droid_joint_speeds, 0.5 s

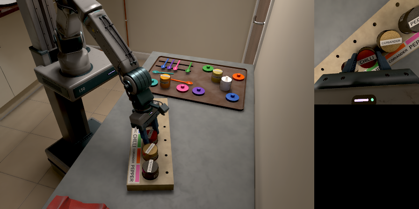R joints 24 42 14 89 -9 39 -11, 656 -140 56, 20 2 -98, 6 -100 0, 50. Torso joints 505. Base. Camera 1032 -592 679, -47 61 -63, 80 60 -1

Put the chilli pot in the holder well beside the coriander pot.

[0.00, 0.00, 0.00, 0.00, 0.00, 0.01, 0.00, 0.41, 0.000, 0.000, 0.000, 0.000]
